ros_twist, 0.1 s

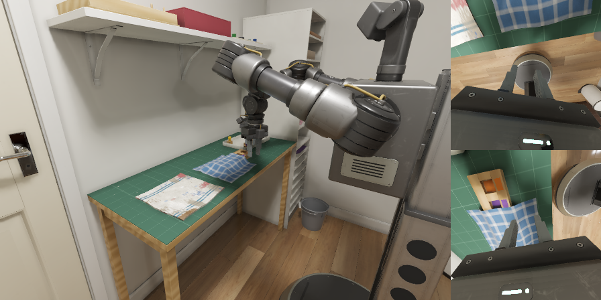R 585 -159 907, 0 0 -100, -100 -6 0, 35. L 466 15 924, 0 0 -100, -35 -94 0, 35. Base. Camera 31 802 1263, 56 -75 -34, -80 -60 0

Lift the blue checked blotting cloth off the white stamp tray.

right_twist: {linear: {x: 0.000, y: -0.001, z: -0.017}, angular: {x: 0.00, y: 0.00, z: 0.00}}
right_gripper: {position: 0.035}
left_twist: {linear: {x: 0.104, y: 0.036, z: -0.036}, angular: {x: -0.04, y: -0.02, z: 1.88}}
left_gripper: {position: 0.035}
cmd_vel: {linear: {x: 0.000, y: 0.000}, angular: {z: 0.00}}
